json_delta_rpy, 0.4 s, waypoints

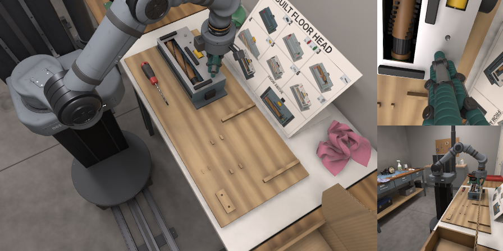R 160 496 97, 0 0 -100, -83 56 0, 10. Base. Camera 652 127 894, -39 22 -89, 49 87 0

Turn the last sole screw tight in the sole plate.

{"arm": {"position": {"x": -0.9, "y": 0.5, "z": -1.0}, "rotation": {"roll": 0.1, "pitch": -0.1, "yaw": -55.4}, "grip": 0.00}, "base": {"forward": -0.1, "left": 0.0, "turn_left": 0.0}}
